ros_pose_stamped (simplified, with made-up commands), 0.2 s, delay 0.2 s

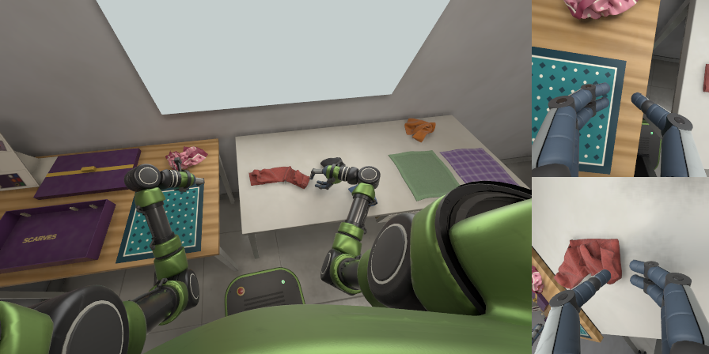R 505 -328 853, 33 38 -86, -57 -65 -51, 26, tips 0 -22 145, 12 21 146, -12 21 146. L 538 215 933, 39 1 -92, 1 -100 0, 30, tips 0 24 145, 12 -23 146, -12 -23 147. Base. Head -11 57. Camera 101 -14 1589, 53 -10 -84, -19 -98 0
right_pose: {position: {x: 0.5049, y: -0.3282, z: 0.8531}, orientation: {x: -0.903, y: 0.342, z: -0.092, w: 0.245}}
right_gripper: {position: 0.0257}
right_thumb: {thumb_x: 0.0000, thumb_y: -0.0219, thumb_z: 0.1450}
right_index: {index_x: 0.0115, index_y: 0.0211, index_z: 0.1461}
right_middle: {middle_x: -0.0115, middle_y: 0.0208, middle_z: 0.1460}
left_pose: {position: {x: 0.5381, y: 0.2149, z: 0.9325}, orientation: {x: -0.980, y: -0.004, z: -0.200, w: 0.002}}
left_gripper: {position: 0.0297}
left_thumb: {thumb_x: 0.0000, thumb_y: 0.0240, thumb_z: 0.1453}
left_index: {index_x: 0.0115, index_y: -0.0227, index_z: 0.1465}
left_middle: {middle_x: -0.0115, middle_y: -0.0228, middle_z: 0.1467}
base: {forward: 0.0000, left: 0.0000, turn_left: 0.000}
head: {pan: -0.188, tilt: 0.996}

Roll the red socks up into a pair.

right_pose: {position: {x: 0.5141, y: -0.3174, z: 0.8301}, orientation: {x: -0.887, y: 0.335, z: -0.113, w: 0.295}}
right_gripper: {position: 0.0297}
right_thumb: {thumb_x: 0.0000, thumb_y: -0.0242, thumb_z: 0.1457}
right_index: {index_x: 0.0115, index_y: 0.0233, index_z: 0.1466}
right_middle: {middle_x: -0.0115, middle_y: 0.0226, middle_z: 0.1466}
left_pose: {position: {x: 0.5383, y: 0.2149, z: 0.9324}, orientation: {x: -0.980, y: -0.004, z: -0.200, w: 0.002}}
left_gripper: {position: 0.0298}
left_thumb: {thumb_x: 0.0000, thumb_y: 0.0242, thumb_z: 0.1453}
left_index: {index_x: 0.0115, index_y: -0.0226, index_z: 0.1465}
left_middle: {middle_x: -0.0115, middle_y: -0.0231, middle_z: 0.1468}
base: {forward: 0.0000, left: 0.0001, turn_left: 0.000}
